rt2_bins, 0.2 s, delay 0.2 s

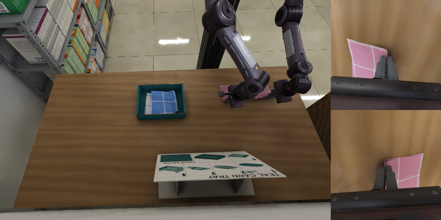R 457 -109 24, -33 2 -94, -94 5 34, 3. L 468 129 24, -34 2 -94, 94 -6 -34, 3. Base. Camera 907 -510 871, -47 5 -88, 15 99 -2

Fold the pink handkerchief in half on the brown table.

0 133 128 129 128 128 128 207 133 128 129 128 128 128 207 128 128 128
